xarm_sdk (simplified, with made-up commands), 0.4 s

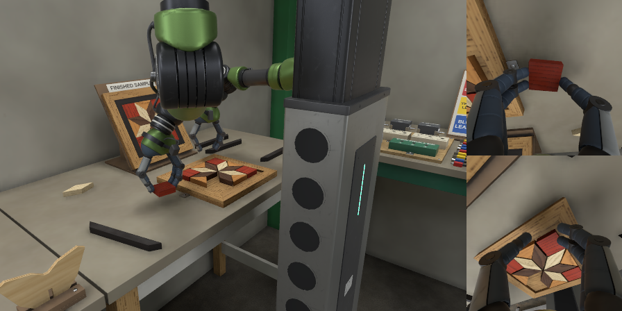R 393 -167 69, 0 1 -100, -47 -88 0, 40, tips 0 -29 145, 12 29 147, -12 28 147. L 301 118 56, 0 0 -100, 24 97 0, 46, tips 0 32 145, 12 -31 147, -12 -31 147. Base. Camera -352 642 426, 58 -74 -34, -79 -61 -1
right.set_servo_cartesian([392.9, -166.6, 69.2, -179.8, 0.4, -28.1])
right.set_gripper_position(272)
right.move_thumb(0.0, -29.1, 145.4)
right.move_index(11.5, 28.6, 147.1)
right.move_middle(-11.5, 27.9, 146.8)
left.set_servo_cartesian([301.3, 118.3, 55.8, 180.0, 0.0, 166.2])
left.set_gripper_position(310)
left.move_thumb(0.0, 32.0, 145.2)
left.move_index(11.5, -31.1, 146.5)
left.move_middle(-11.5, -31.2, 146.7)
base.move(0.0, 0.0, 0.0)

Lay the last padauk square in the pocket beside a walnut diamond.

right.set_servo_cartesian([461.9, -265.9, 68.9, -180.2, 0.1, -56.2])
right.set_gripper_position(273)
right.move_thumb(0.0, -28.8, 145.4)
right.move_index(11.5, 28.4, 147.0)
right.move_middle(-11.5, 27.4, 146.7)
left.set_servo_cartesian([267.3, 55.4, 78.2, 180.1, -0.1, 134.2])
left.set_gripper_position(212)
left.move_thumb(0.0, 28.2, 144.6)
left.move_index(11.5, -28.0, 146.0)
left.move_middle(-11.5, -27.6, 145.8)
base.move(-0.2, -0.1, 0.0)
